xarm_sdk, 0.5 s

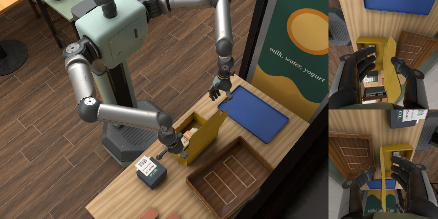R 642 -176 284, 2 21 -98, -100 0 -2, 35, tips 0 -27 145, 23 26 147, 0 26 147, -23 26 147. L 601 180 287, 12 -15 -98, 99 1 12, 36, tips 0 28 145, 23 -26 146, 0 -26 147, -23 -26 146. Base. Camera 1070 -594 1646, -40 34 -85, 71 70 -5
right.set_servo_cartesian([641.7, -175.6, 284.5, -178.8, 12.3, -89.6])
right.set_gripper_position(235)
right.move_thumb(0.0, -27.1, 144.8)
right.move_index(23.0, 25.5, 146.6)
right.move_middle(0.0, 25.5, 146.6)
right.move_ring(-23.0, 25.5, 146.6)
left.set_servo_cartesian([601.3, 179.6, 287.0, 173.2, 8.7, 89.4])
left.set_gripper_position(239)
left.move_thumb(0.0, 27.5, 145.0)
left.move_index(23.0, -25.8, 146.3)
left.move_middle(0.0, -25.7, 146.6)
left.move_ring(-23.0, -26.0, 146.5)
base.move(0.0, 0.0, 0.0)

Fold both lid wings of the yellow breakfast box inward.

right.set_servo_cartesian([654.8, -178.0, 287.0, -180.1, 14.0, -90.1])
right.move_thumb(0.0, -27.1, 145.3)
right.move_index(23.0, 25.4, 147.0)
right.move_middle(0.0, 25.4, 147.0)
right.move_ring(-23.0, 25.4, 147.0)
left.set_servo_cartesian([647.8, 186.0, 290.9, 179.8, 13.9, 90.1])
left.set_gripper_position(237)
left.move_thumb(0.0, 27.1, 145.2)
left.move_index(23.0, -26.0, 146.3)
left.move_middle(0.0, -25.9, 146.6)
left.move_ring(-23.0, -25.8, 146.8)
base.move(0.0, 0.1, 0.0)
